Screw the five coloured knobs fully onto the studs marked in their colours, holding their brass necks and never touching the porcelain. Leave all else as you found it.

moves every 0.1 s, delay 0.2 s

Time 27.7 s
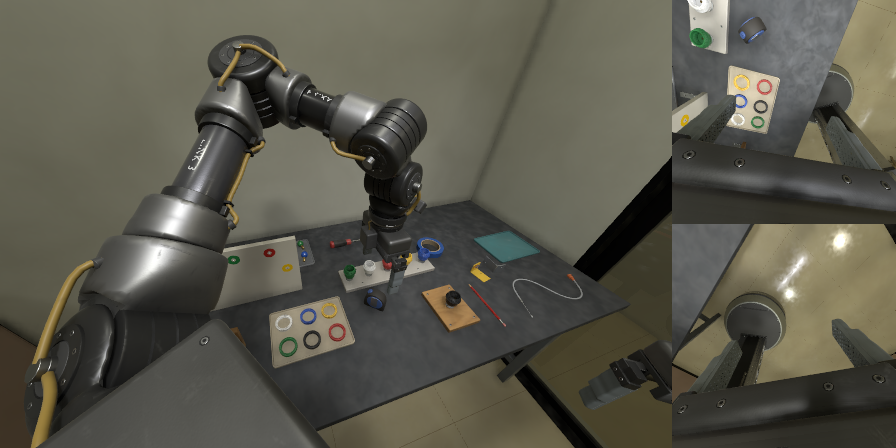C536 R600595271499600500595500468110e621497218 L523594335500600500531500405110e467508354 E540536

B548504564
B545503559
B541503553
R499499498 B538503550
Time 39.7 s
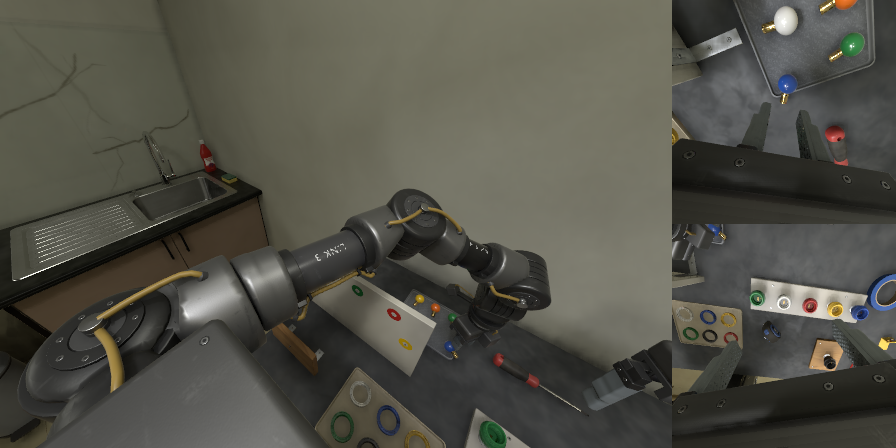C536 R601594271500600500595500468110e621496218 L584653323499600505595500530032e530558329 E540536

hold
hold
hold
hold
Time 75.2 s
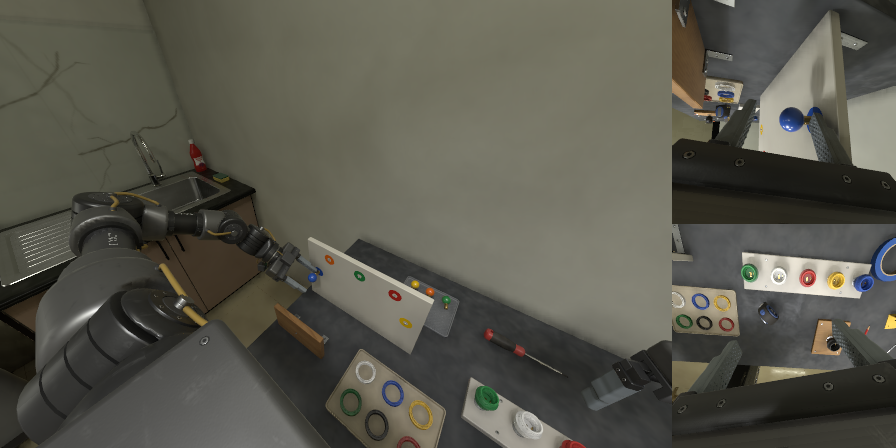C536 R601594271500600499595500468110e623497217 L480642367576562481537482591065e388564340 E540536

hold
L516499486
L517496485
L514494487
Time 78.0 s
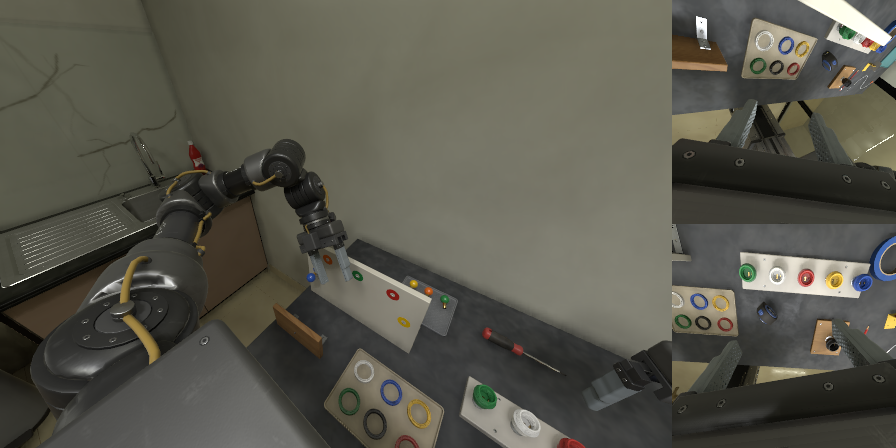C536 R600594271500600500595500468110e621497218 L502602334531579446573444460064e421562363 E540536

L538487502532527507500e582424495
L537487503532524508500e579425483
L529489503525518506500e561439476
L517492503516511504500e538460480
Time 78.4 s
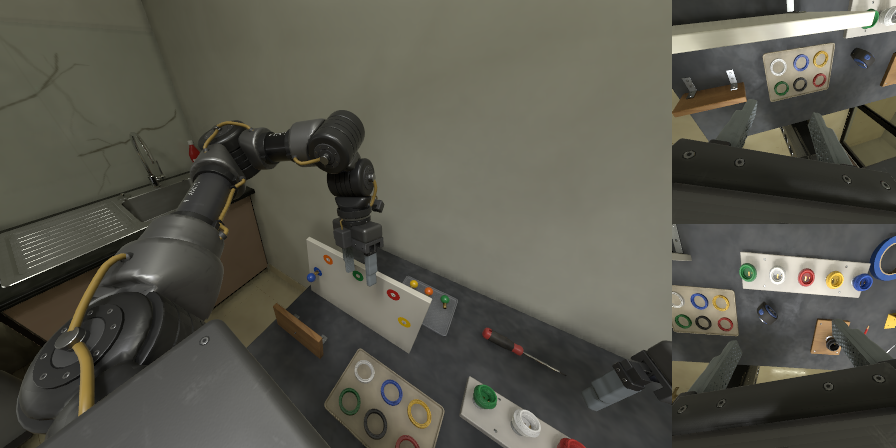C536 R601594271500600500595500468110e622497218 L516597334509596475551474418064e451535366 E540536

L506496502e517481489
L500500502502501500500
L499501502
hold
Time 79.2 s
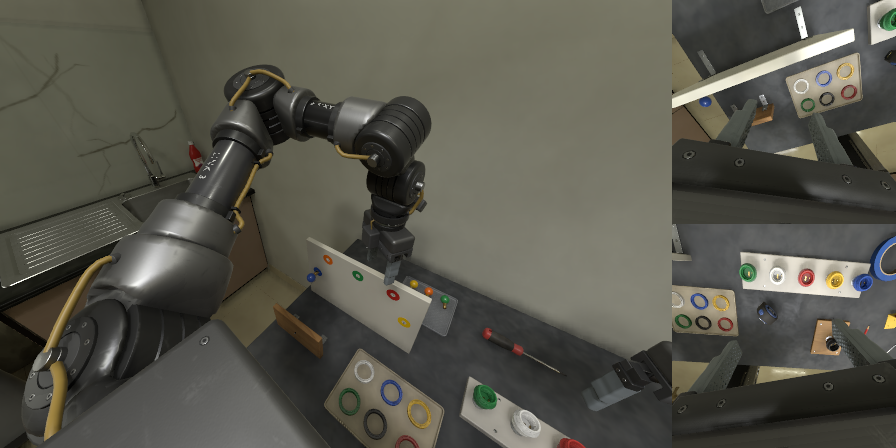C536 R600594271500600500595500468110e621497218 L524594335500600500536500407064e469516359 E540536

L500500499
hold
hold
hold
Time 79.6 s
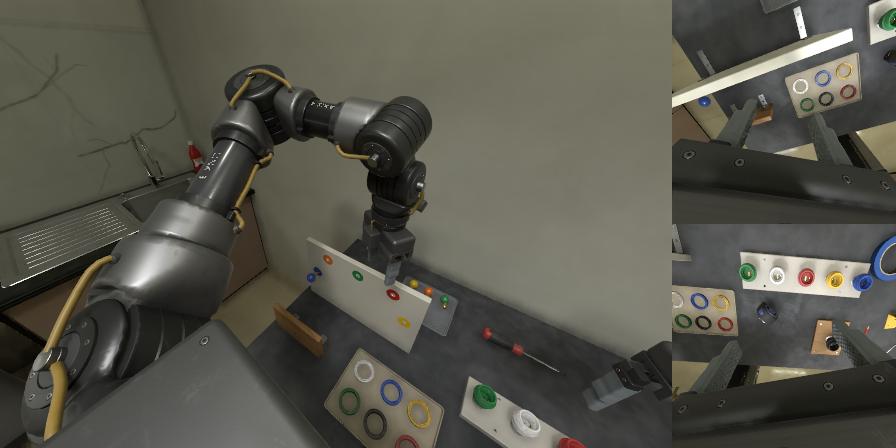C536 R601594271500600500595500468110e622497218 L524594335500600500536500407064e469516358 E540536

L515499509498494499500e506494496
L531499520497488498500e514488491
L546502529497483498500e525485486
L554508534498481497468e534494487
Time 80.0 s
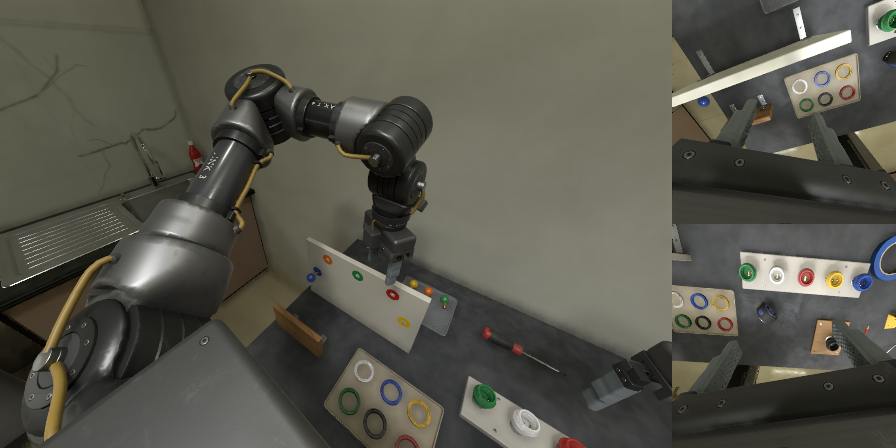C536 R601594271500600500595500468110e622497218 L526594336500600499538499408064e470515358 E540536

L556519536501480496500e540510492
L552530534503482496500
L546540532505483496500
L543547531507485496500
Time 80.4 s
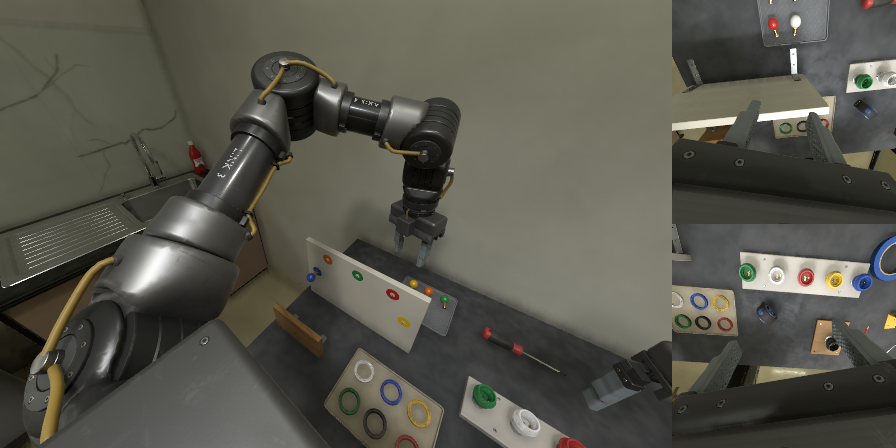C536 R600594271500600500595500468110e621497218 L547597349504600496560494420048e483513353 E540536

L539552528508487496500
L537554525508489496500
L535555524509489496500
L533558523509490496500
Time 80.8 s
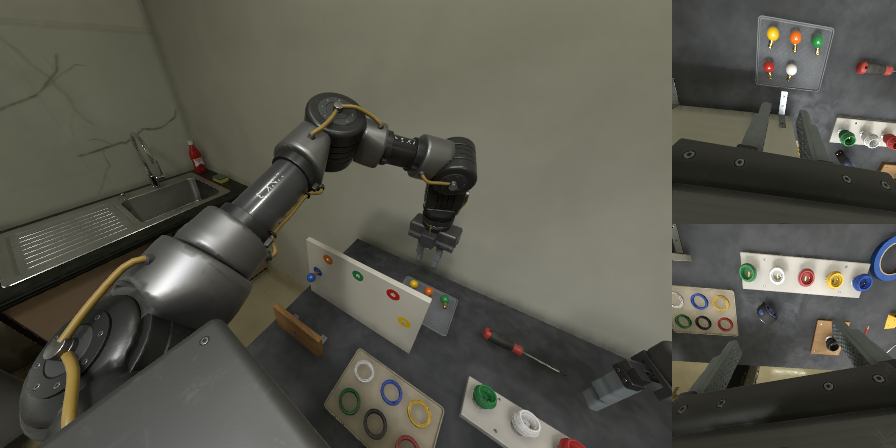C536 R601594271500600500595500468110e621497218 L565615361509599505576497435032e500528351 E540536

L527561519508493496500
L519562514507495497500
L510552508
L504538502
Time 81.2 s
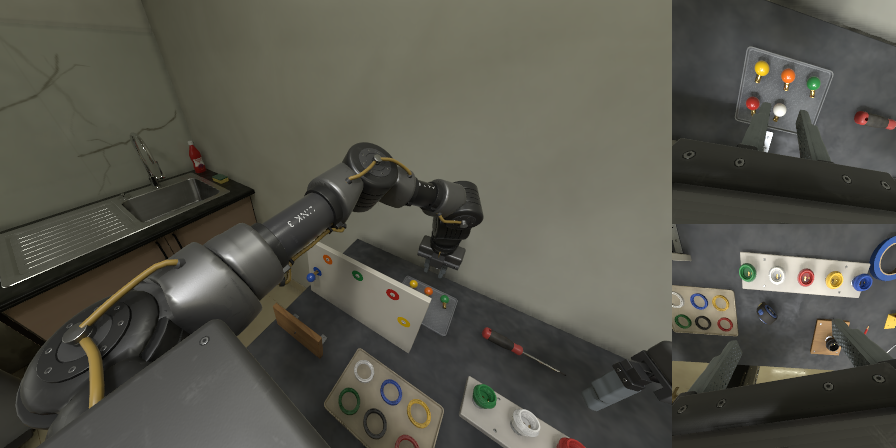C536 R600594271500600500595500468110e621497218 L578638370512598517584500445032e514547346 E540536

L500520500
hold
L500501500
hold
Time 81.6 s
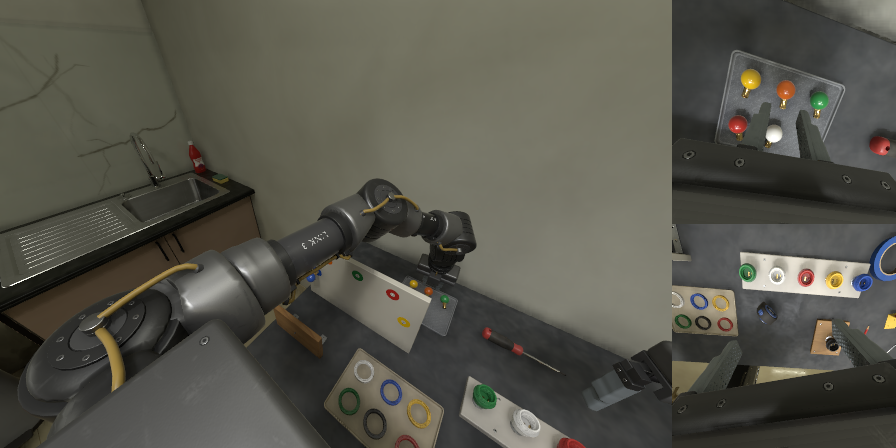C536 R600594271500600500595500468110e621497218 L580655372512597521585501447032e518560342 E540536

hold
hold
hold
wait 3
L500500500500500500496
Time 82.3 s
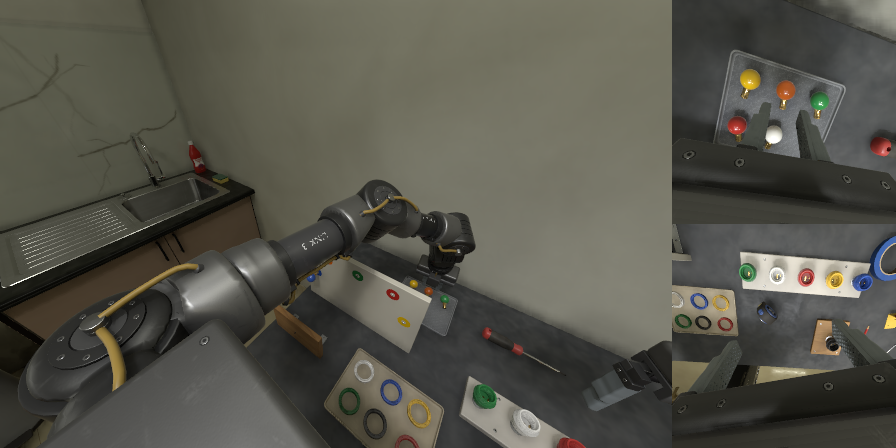C536 R601594271500600500595500468110e621497218 L581655372513597521585500447032e518560343 E540536

hold
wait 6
L499500501
hold
hold
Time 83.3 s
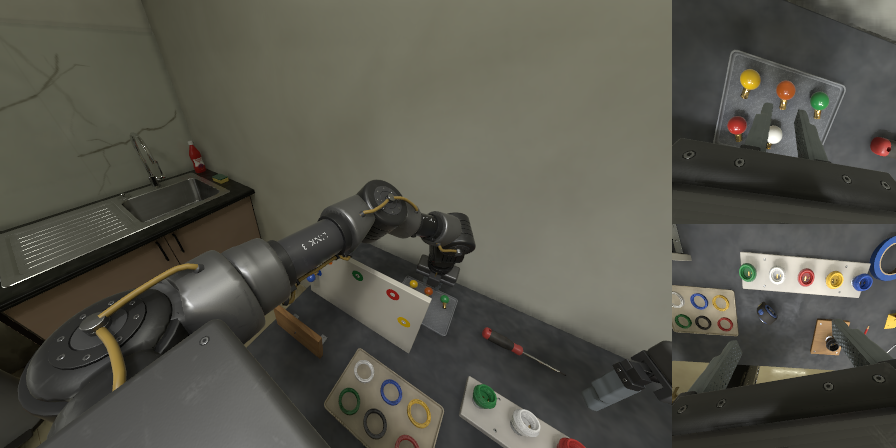C536 R600594271500600500595500468110e621497218 L581655372513597521585500447028e518560343 E540536

hold
L500506500500498500500
L500514500500497500500
L501521499500496500500
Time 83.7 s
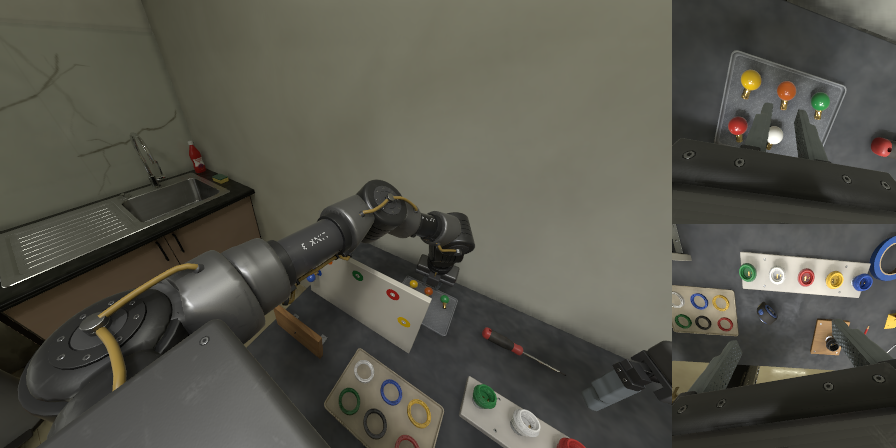C536 R601594271500600500595500468110e621497218 L580655373513597521585500447028e518560343 E540536

L501523499500496499500
L500525499
L500524500500499500500
L500519500
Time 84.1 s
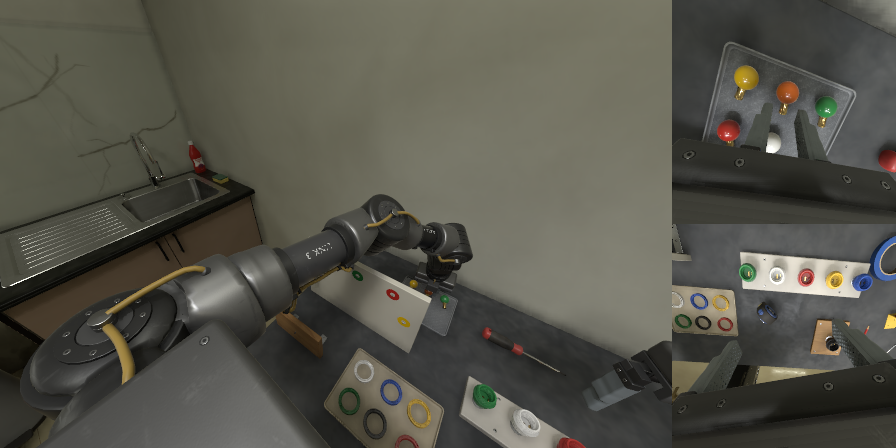C536 R600594271500600500595500468110e621497218 L581664372512597521588500452028e520567340 E540536

L500513500
L500506499
hold
L500500500
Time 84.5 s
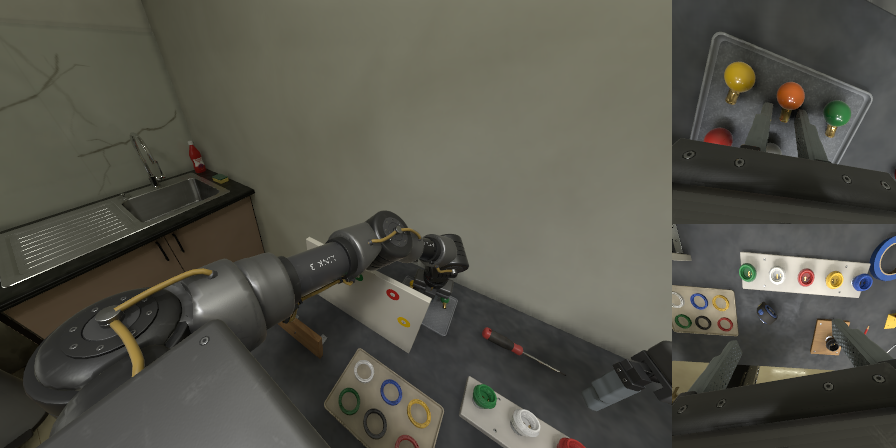C536 R600594271500600500595500468110e621497218 L581671372512597521588500452028e522574337 E540536

hold
hold
L499500499
hold
hold
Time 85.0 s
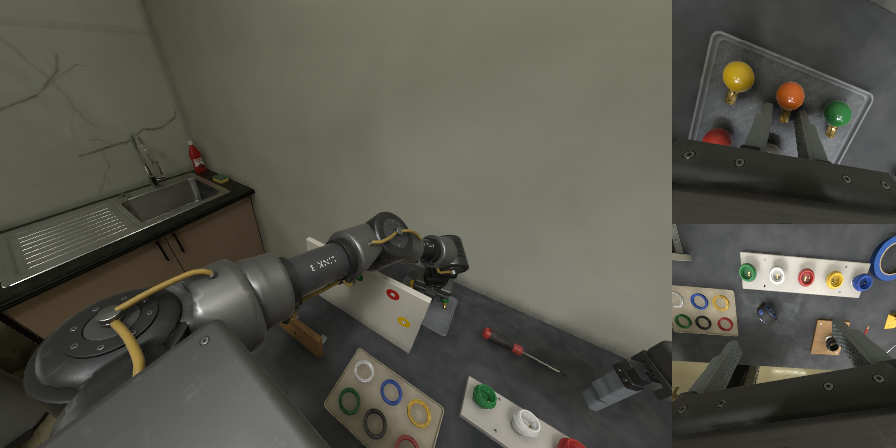C536 R601594271500600500595500468110e621497218 L581671372512597521588500452028e522574336 E540536

hold
hold
L501500500
hold
hold
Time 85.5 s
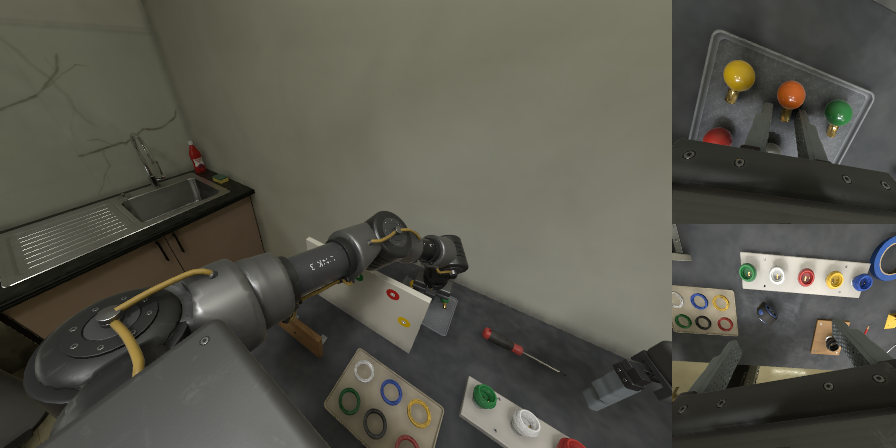C536 R601594271500600500595500468110e621497218 L581671372512597521588500452028e522574337 E540536

hold
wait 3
L500500501500500500472
hold
hold
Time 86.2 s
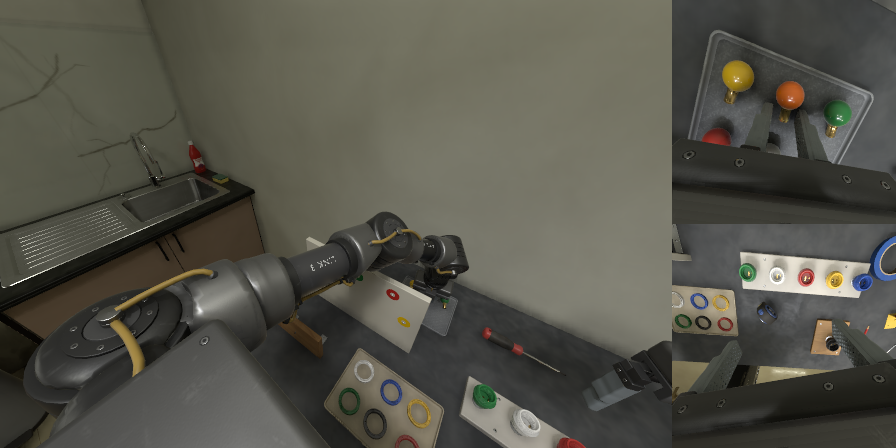C536 R601594271500600500595500468110e621497218 L581671372512597521588500452028e522574336 E540536

hold
L499500500
hold
hold
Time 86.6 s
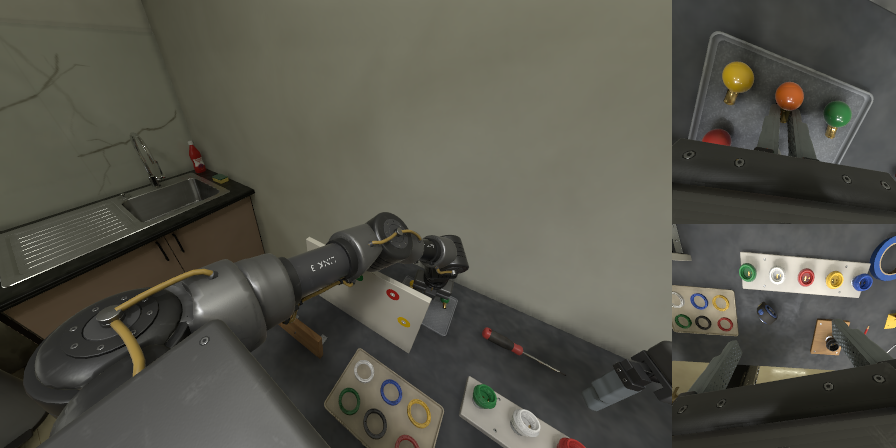C536 R601594271500600500595500468110e621497218 L581671372512597521588500452011e522575336 E540536

hold
L500482500
L500462500
L500443500
L496436499499497500500
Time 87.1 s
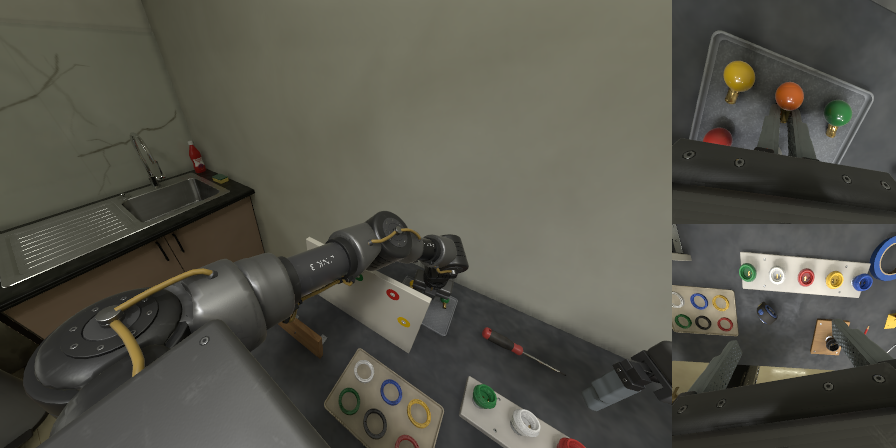C536 R600594271500600500595500468110e621497218 L580669372512597521588500452011e521573338 E540536

L488433497496488498500
L477438495493477496500e471456523
L467446494490467495500e461463526
L461453493488461495500e457471525
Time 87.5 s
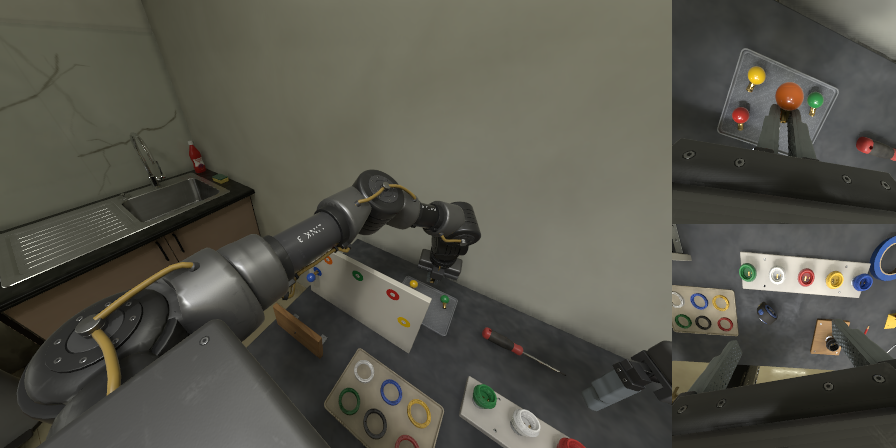C536 R600594271500600500595500468110e621497218 L579645372512597521591498458011e515554346 E540536

L458458492487458494500e455469522
L458460491486458495500e454467518
L458462490486457495500e452466514
L458465490486457496500e450475513
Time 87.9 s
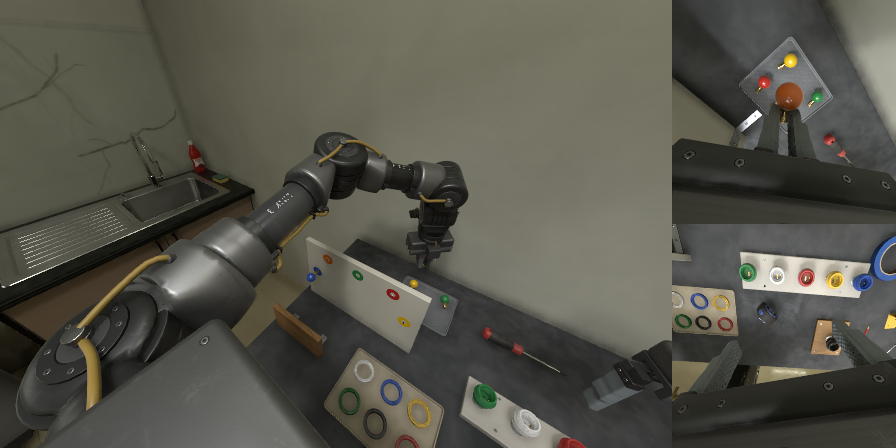C536 R601594271500600500595500468110e621497218 L564624369512599512599487509011e498540356 E540536

L458469491486458497500e449481511
L457471491485457497500e447485509
L457476491485458497500e445491508
L456479491485458498500e443492505
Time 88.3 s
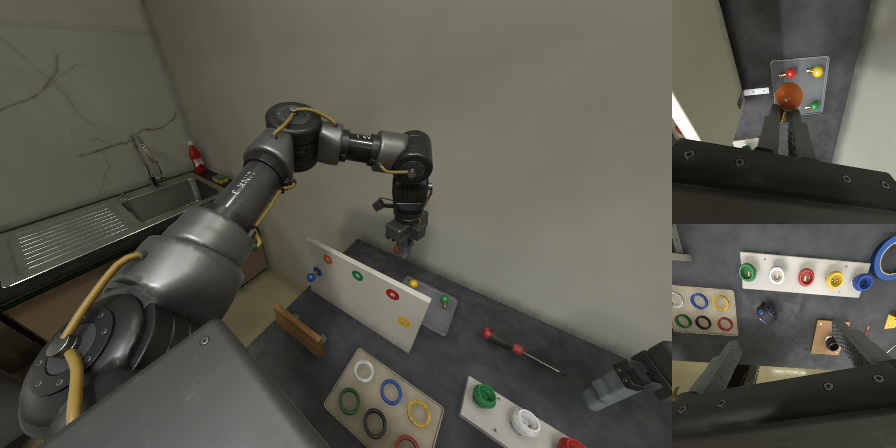C536 R600594271500600500595500468110e621497218 L547610365515599501574488566011e477529362 E540536

L456483491484458498500e443496502
L456487490484458499500
L456491490483458499500
L456494491483459500500
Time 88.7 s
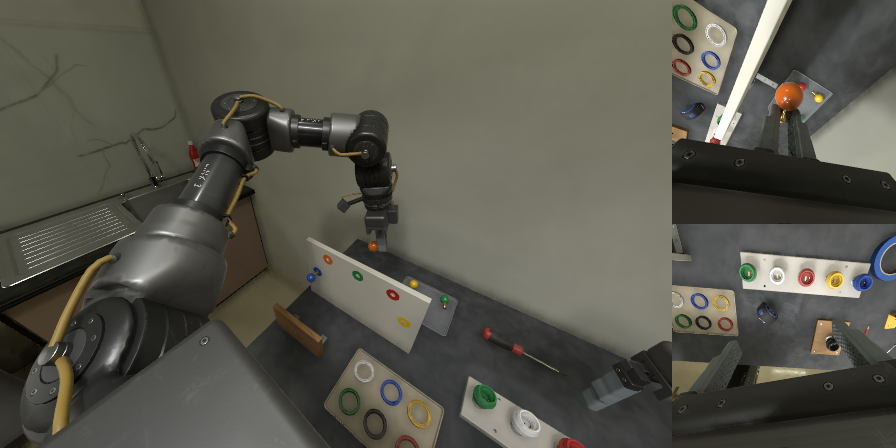C536 R601594271500600500595500468110e621497218 L530601362521597491524503597011e454525364 E540536

L455498492482459500500
L455501491481459501500
L455506491481459501500e442521484
L461511492482463502500
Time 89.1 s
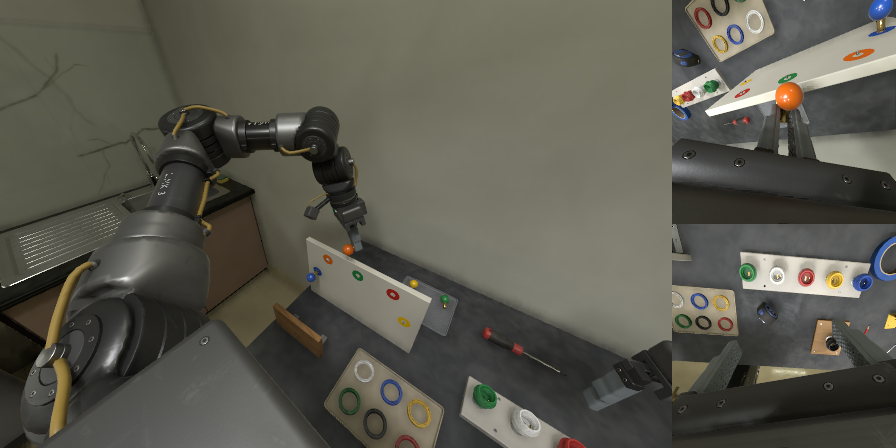C536 R601594271500600500595500468110e621497218 L512598358529594484467526591011e430532363 E540536

L481517496487475501500
L502521500494489501500
L509516503498497501500
hold
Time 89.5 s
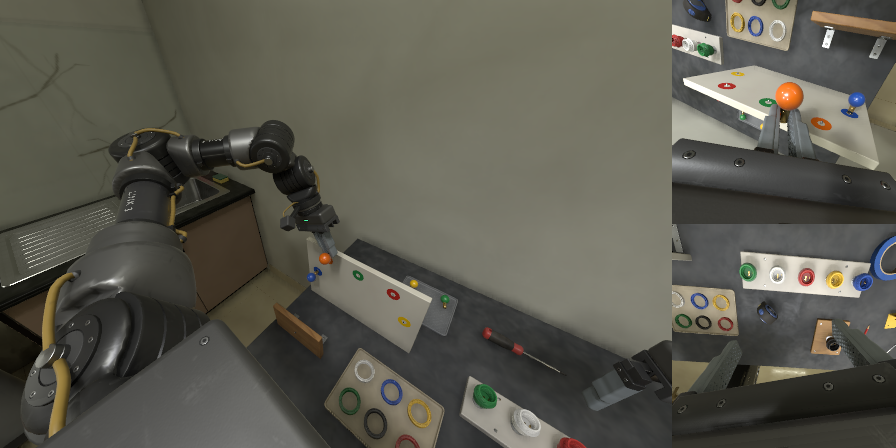C536 R601594271500600500595500468110e622497218 L497603356538590478429543556011e411541358 E540536

hold
hold
hold
hold
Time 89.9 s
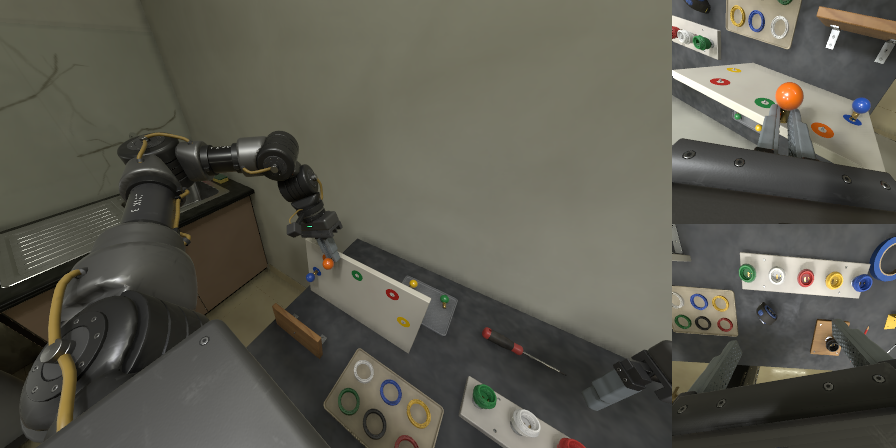C536 R600594271499600500595500468110e621496218 L499607356537590478427544553011e412542358 E540536

L502500500
L502500500
hold
hold
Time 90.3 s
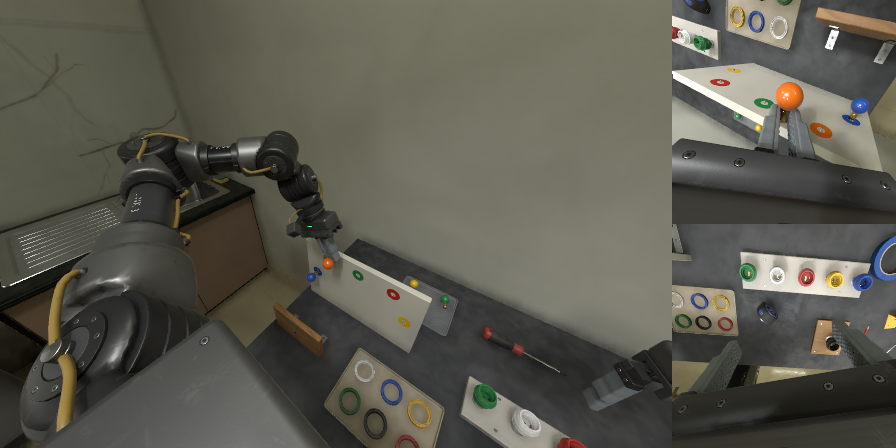C536 R601594271500600500595500468110e621496218 L499607356538590478427544553011e412542358 E540536

L497504503
L494510507
L491515509
L489517509
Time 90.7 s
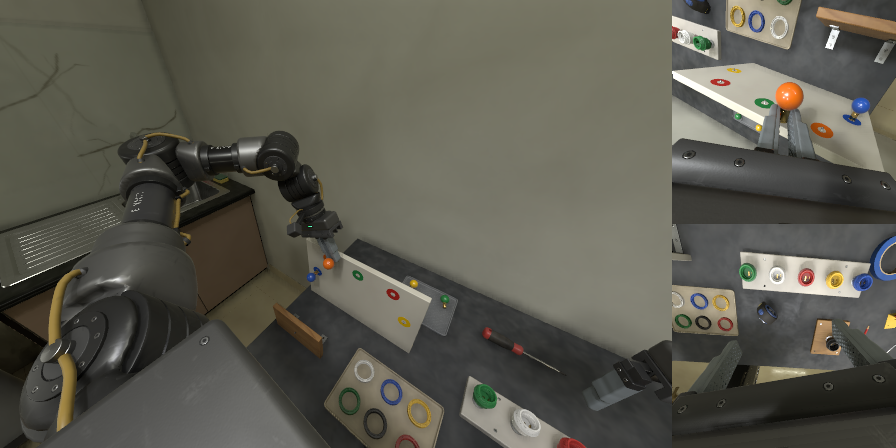C536 R601594271500600500595500468110e621496218 L499607357538590478427544553011e412542359 E540536

L488518510501500499500
L488517510
L489518510
L491517510
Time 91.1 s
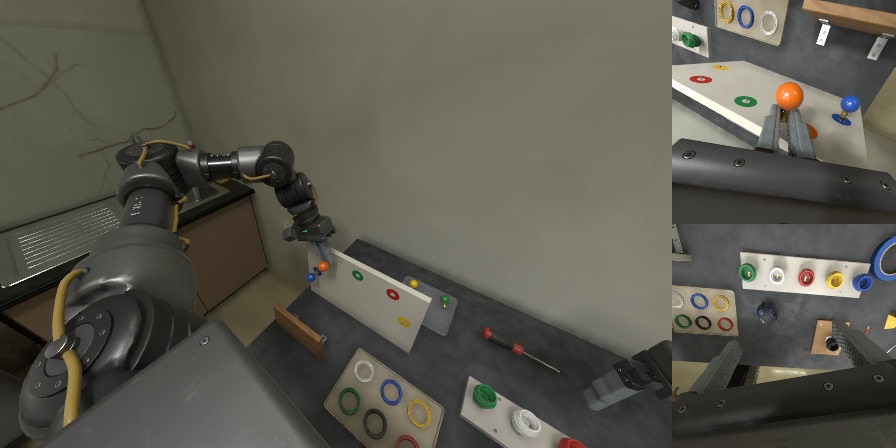C536 R601594271500600500595500468110e621496218 L495614360538590478428544553011e409546358 E540536

L496511510
L501505509
L502501505
hold
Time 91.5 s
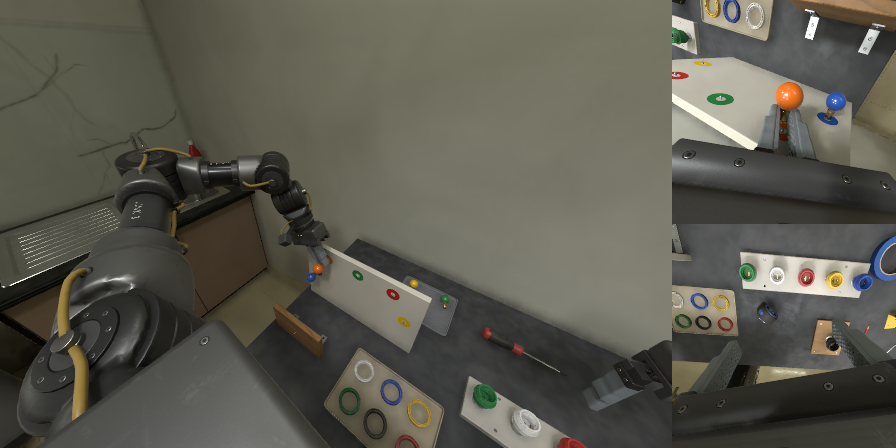C536 R601594271500600500595500468110e621496218 L491621365538590478428544553011e408548357 E540536

hold
hold
hold
hold
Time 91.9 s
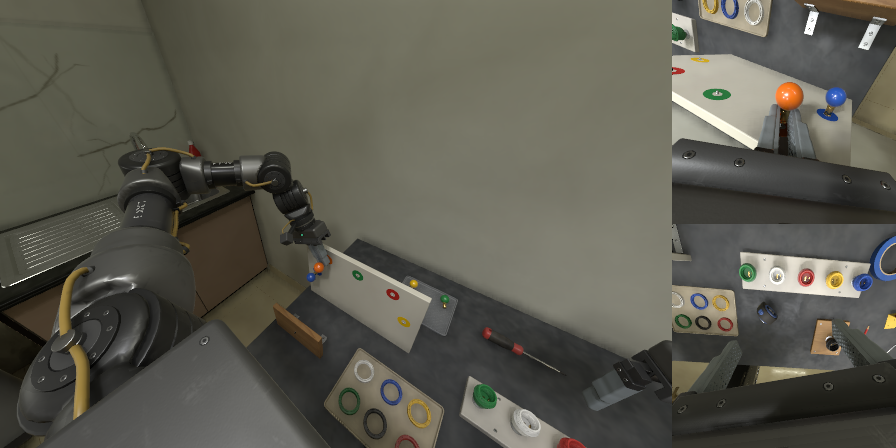C536 R601594271500600500595500468110e621496218 L492621366538590478428544553011e409548358 E540536

hold
L501499500
L502499501
L502500502
L502500502
L501500502501500501500
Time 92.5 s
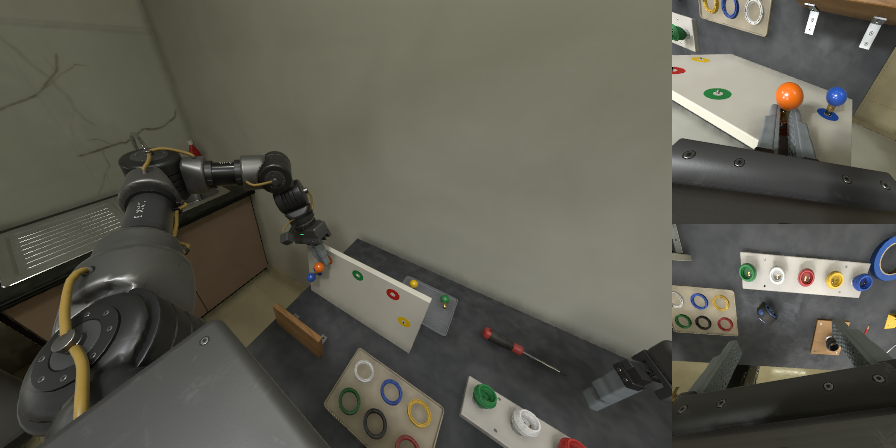C536 R601594271500600500595500468110e621497218 L492621366538590478428544553011e409548358 E540536

L501500502502500503500
L501500502503500505500
L502500503504500506500
L502500503507500509500e518488507
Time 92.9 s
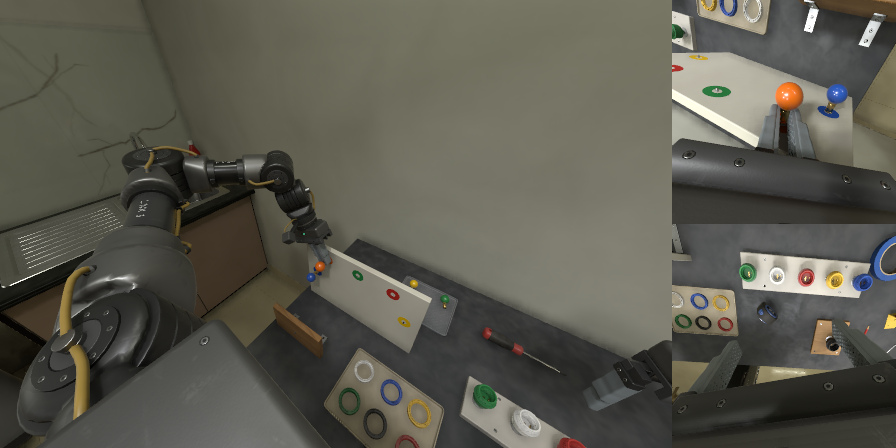C536 R601594271500600500595500468110e621496218 L493621367537591479427542554011e411548358 E540536

L502500503509500512500
L502500503510500514500
L502500503510500513500
L502500503510500513500e532481507
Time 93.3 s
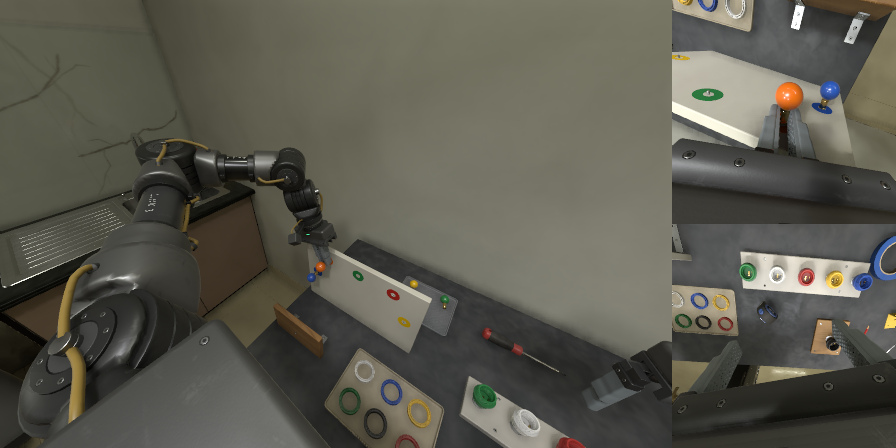C536 R601594271500600500595500468110e622497218 L493622368524596487422527557011e418544362 E540536

L502500503510500512500e533478505
L502500503507500508500
hold
hold
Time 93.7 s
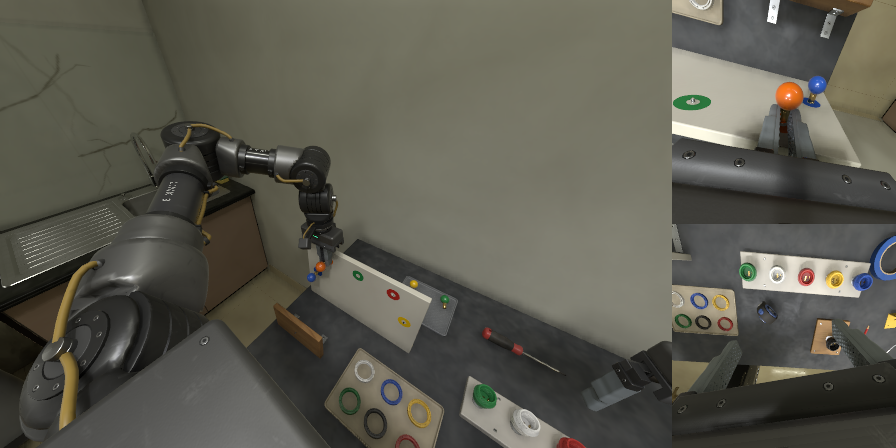C536 R601594271500600500595500468110e622497218 L493621368505600501419504559011e431537365 E540536

hold
L501500501e499496499
L499500499e498494498
hold
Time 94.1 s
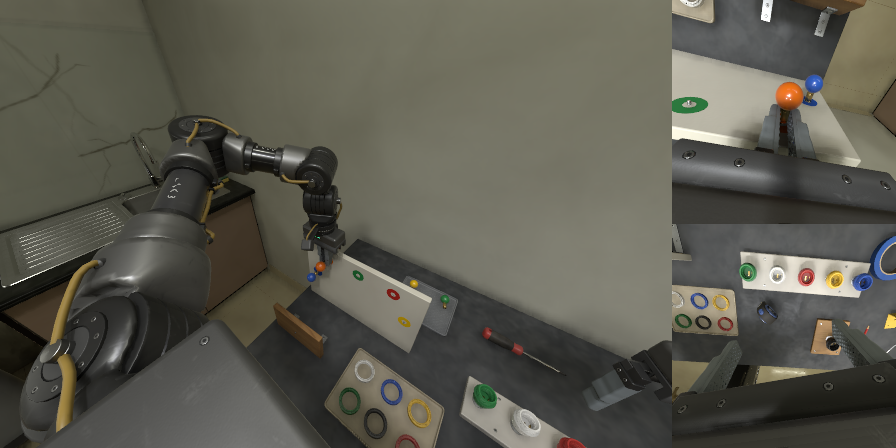C536 R601594271500600500595500468110e622497218 L493621368503600503419500559011e433536365 E540536

hold
hold
L501500500
L502500501
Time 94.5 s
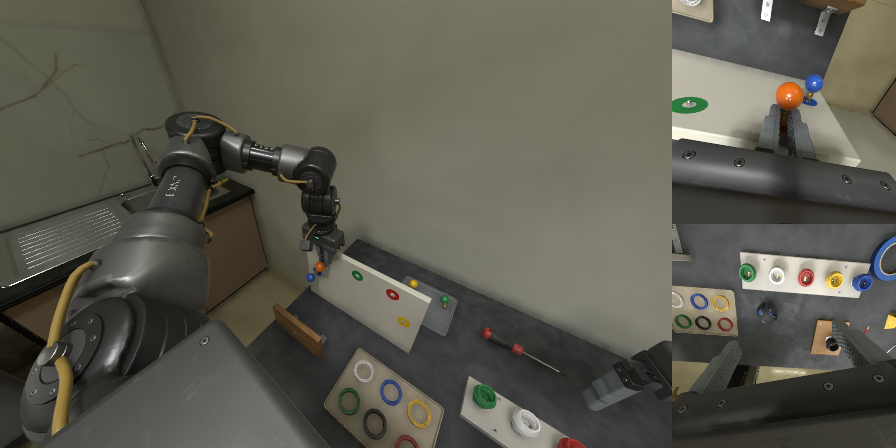C536 R600594271500600500595500468110e621497218 L492621367503600504419500559011e432534364 E540536

hold
L501500501500500500521
hold
L501500501
